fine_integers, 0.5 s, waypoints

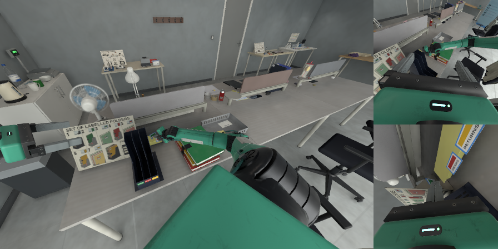R 727 -386 134, 81 17 -56, -55 -11 -83, 0. L 575 -22 521, 4 -93 -36, -100 -5 2, 110. Base. Camera 114 -63 791, 52 -56 -64, -73 -68 0
72699,-38644,13447,-17627,14340,-7646,2,57538,-2188,52102,15266,-14300,10299,11000,0,0,0

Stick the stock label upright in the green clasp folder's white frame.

69510,-46995,18751,-17001,17888,-4754,13,57595,-2205,52030,15283,-14295,10283,11000,-17,4,-1
